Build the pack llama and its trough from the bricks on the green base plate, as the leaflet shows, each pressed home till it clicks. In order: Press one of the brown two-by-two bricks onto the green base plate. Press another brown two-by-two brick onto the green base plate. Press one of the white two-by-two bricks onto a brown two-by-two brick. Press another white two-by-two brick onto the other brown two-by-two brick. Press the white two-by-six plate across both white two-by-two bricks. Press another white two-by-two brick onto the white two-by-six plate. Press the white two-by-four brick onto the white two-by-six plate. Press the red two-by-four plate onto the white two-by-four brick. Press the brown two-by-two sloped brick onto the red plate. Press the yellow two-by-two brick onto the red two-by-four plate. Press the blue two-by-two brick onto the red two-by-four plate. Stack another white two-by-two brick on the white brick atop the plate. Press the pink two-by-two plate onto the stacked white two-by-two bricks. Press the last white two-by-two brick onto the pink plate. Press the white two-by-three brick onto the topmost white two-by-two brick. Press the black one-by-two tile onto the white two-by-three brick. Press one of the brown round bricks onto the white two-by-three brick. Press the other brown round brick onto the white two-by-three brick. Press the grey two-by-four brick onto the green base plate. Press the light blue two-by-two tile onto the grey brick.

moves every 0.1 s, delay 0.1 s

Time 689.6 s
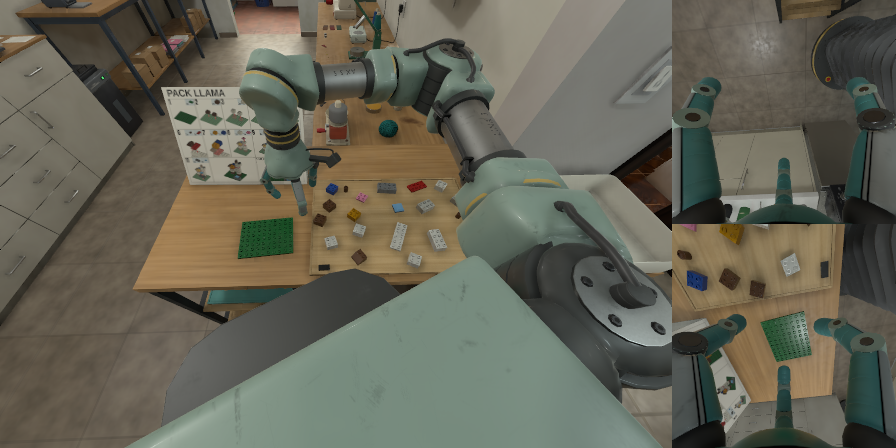C556 R477601338500600500441500419079t500446647i539522647m461522647e544544351 L369567240500600500589500545142t500582647i571459647m429459647e373517170 E473556

R540559549500475500500t500509500i495497500m505497500
R538558547500476500500t500512500i495497500m505497500
R535555543501479500500t500512500i496498500m504498500
R528547533501485500500t500502500i498499500m502499500
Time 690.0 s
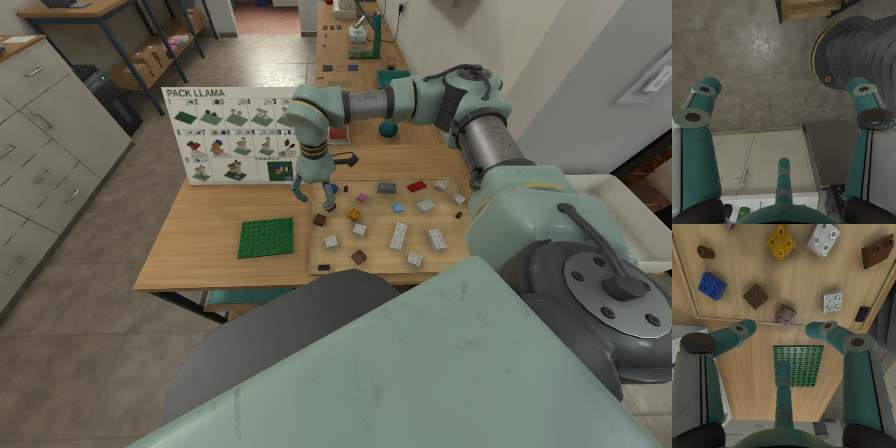C556 R490621354500600499466499406057t500461647i530517647m470517647e559554350 L369567240500600500589500545142t500582647i571459647m429459647e373517170 E473556

R520537523t500506499i489494497m511494497
R512523513t500504500i499500500m501500500
Rt500507499i493496498m507496498
R503504502t500503500i504502501m496502501
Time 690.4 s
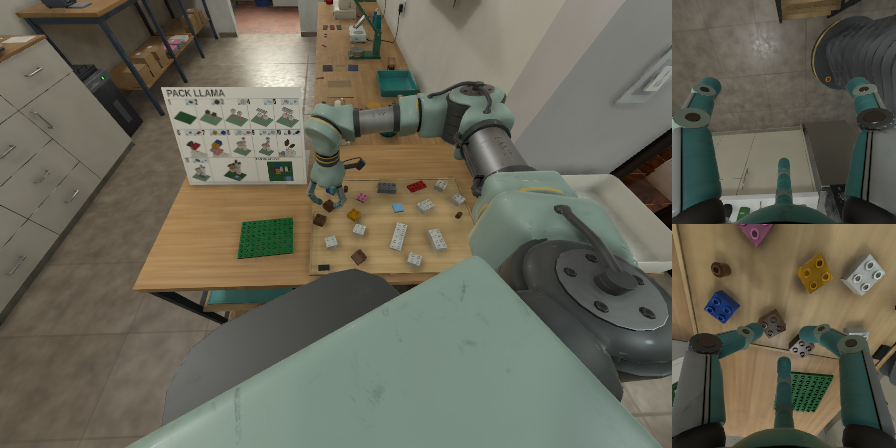C556 R494631360500600500473500404046t500465646i525515646m475515646e562558349 L369567240500600500589500545142t500582647i571459647m429459647e373517170 E473556

Rt500501500
hold
R501499499
hold
hold
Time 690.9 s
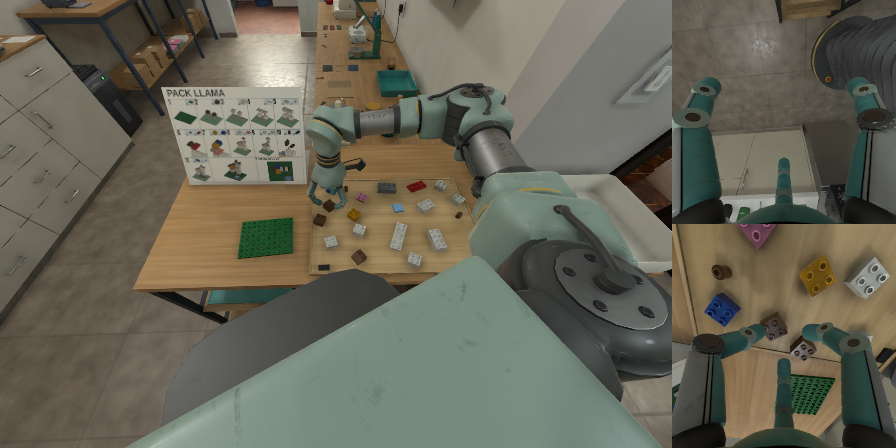C556 R495631360500600500473500404049t500467646i528516646m472516646e563559349 L369567240500600500589500545142t500582647i571459647m429459647e373517170 E473556

hold
hold
R501498499
hold
R502497499
R502498499
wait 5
R504510503
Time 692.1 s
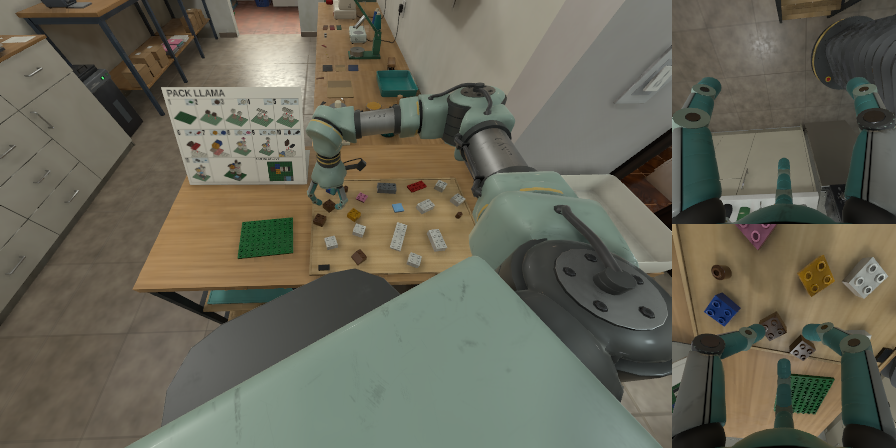C556 R495631360500600500473500404049t500467646i528516646m472516646e563559349 L369567240500600500589500545142t500582647i571459647m429459647e373517170 E473556

R507521505500501501500
R507529505
R505529503
R503521501
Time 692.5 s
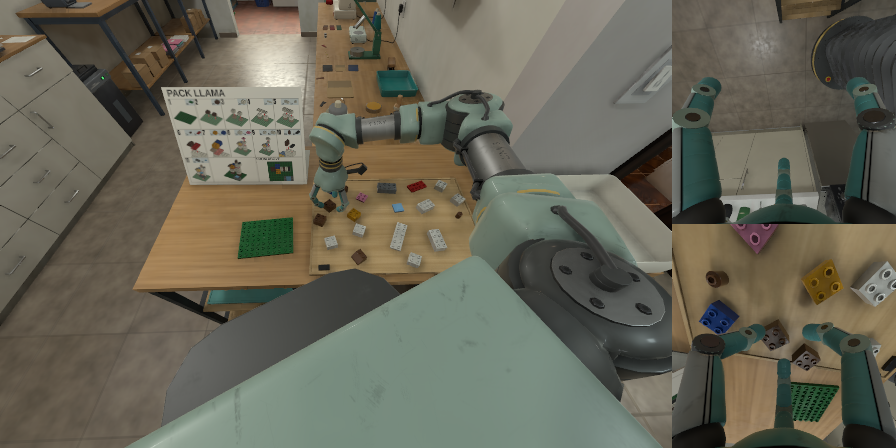C556 R496637361500600500472500404049t500467646i528516646m472516646e564561348 L369567240500600500589500545142t500582647i571459647m429459647e373517170 E473556

hold
hold
hold
hold
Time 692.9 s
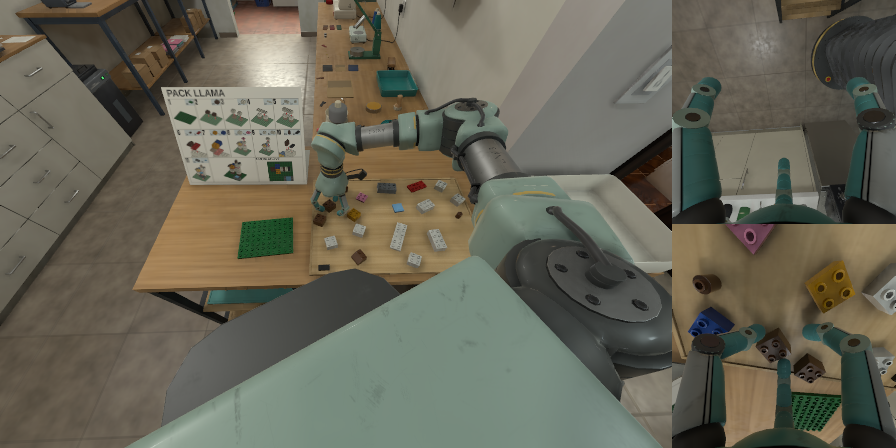C556 R496641362500600500472500404049t500467646i528516646m472516646e563565348 L369567240500600500589500545142t500582647i571459647m429459647e373517170 E473556

Rt500504500i497498500m503498500
Rt500511500i491495500m509495500
Rt500504499i494496498m506496498
Rt500502500i498499500m502499500
Rt500501500i499499500m502499500
